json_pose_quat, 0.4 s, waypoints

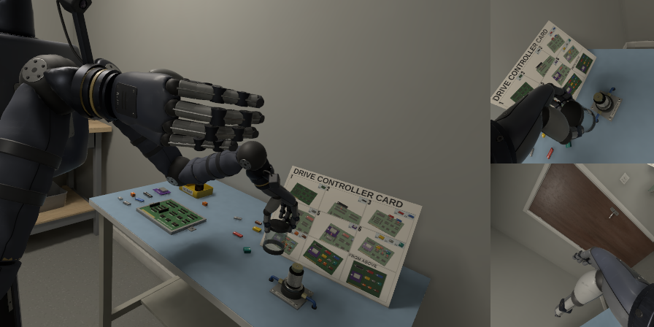R 522 -143 532, 80 60 2, 60 -80 -2, 96, tips 15 -12 123, 21 106 124, 4 106 125, -13 107 122, -28 104 102. L 599 241 175, -1 -1 -100, -84 -54 1, 50, tips 16 -16 124, 21 -80 125, 3 -81 125, -13 -74 122, -27 -75 109. Camera 615 -510 567, -16 94 -29, 97 21 14
{"right": {"position": [0.522, -0.143, 0.532], "rotation": [0.235, -0.665, -0.213, -0.676], "gripper": 0.096, "thumb": [0.015, -0.012, 0.123], "index": [0.021, 0.106, 0.124], "middle": [0.004, 0.106, 0.125], "ring": [-0.013, 0.107, 0.122], "little": [-0.028, 0.104, 0.102]}, "left": {"position": [0.599, 0.241, 0.175], "rotation": [0.005, 0.878, -0.479, -0.002], "gripper": 0.050, "thumb": [0.016, -0.016, 0.124], "index": [0.021, -0.080, 0.125], "middle": [0.003, -0.081, 0.125], "ring": [-0.013, -0.074, 0.122], "little": [-0.027, -0.075, 0.109]}}

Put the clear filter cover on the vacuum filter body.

{"right": {"position": [0.523, -0.143, 0.532]}, "left": {"position": [0.674, 0.216, 0.174], "rotation": [0.000, 0.957, -0.289, 0.000], "gripper": 0.035, "thumb": [0.019, -0.063, 0.106], "index": [0.020, -0.053, 0.119], "middle": [0.004, -0.062, 0.120], "ring": [-0.012, -0.069, 0.121]}}
